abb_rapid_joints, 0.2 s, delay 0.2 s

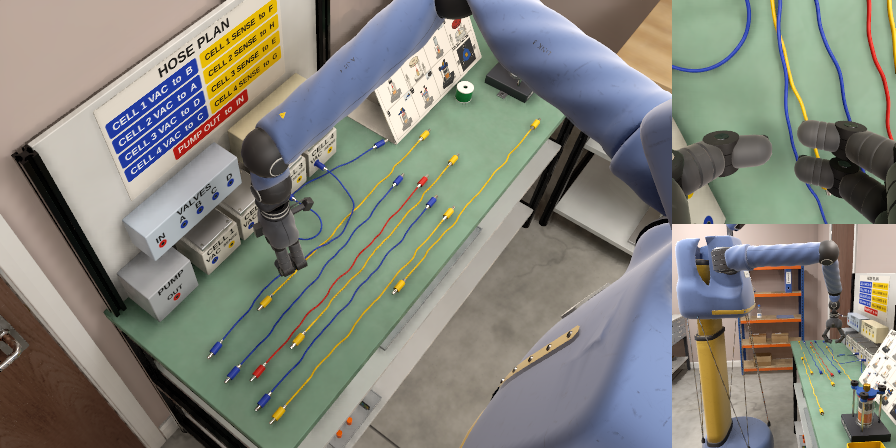R joints 94 15 -121 97 -61 0 7, 725 5 68, 1 -1 -100, -96 27 -1, 18, tips 0 -21 159, 15 19 160, -15 20 160. Torso joints 877. Base. Camera 115 464 1319, 39 -40 -83, -72 -70 0
MoveAbsJ [93.9,14.7,-120.7,96.7,-60.9,-0.3,6.9], vmax, fine, tool0;
g_MoveTo 17.5;
Set_thumb [0.0,-20.7,158.7];
Set_index [15.2,19.2,160.1];
Set_middle [-15.2,19.5,159.9];
Set_torso [877.2];
Set_base [0.0,0.0,0.0];

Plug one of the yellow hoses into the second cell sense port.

MoveAbsJ [95.1,8.0,-122.8,96.5,-57.8,1.0,-12.4], vmax, fine, tool0;
g_MoveTo 17.4;
Set_thumb [0.0,-20.6,158.7];
Set_index [15.2,19.4,160.2];
Set_middle [-15.2,19.6,159.8];
Set_torso [878.5];
Set_base [0.1,0.0,0.0];
